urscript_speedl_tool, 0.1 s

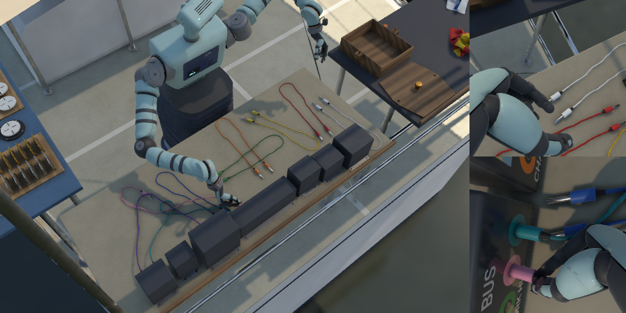R -38 1589 795, 92 34 -19, -38 88 -29, 0, tips 11 32 105, 14 45 106, 5 37 55. L 327 1408 1404, -19 50 -85, -65 -71 -27, 18, tips 13 -18 104, 13 -61 105, 5 -36 62. Base. Camera 1628, -3 84 54, 100 3 0

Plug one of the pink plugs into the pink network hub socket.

speedl(in_tool([0.000, 0.000, 0.000, 0.00, 0.00, 0.00]), a=5) # right
rq_move(198) # right
set_thumb([0.003, -0.031, -0.006]) # right
set_index([0.000, 0.035, -0.010]) # right
set_middle([0.000, -0.007, 0.014]) # right
speedl(in_tool([0.000, 0.000, 0.000, 0.00, 0.00, 0.00]), a=5) # left
rq_move(199) # left
set_thumb([0.000, 0.000, 0.000]) # left
set_index([0.000, 0.000, 0.000]) # left
set_middle([0.000, 0.000, 0.000]) # left
set_base([0.000, 0.000, 0.00])
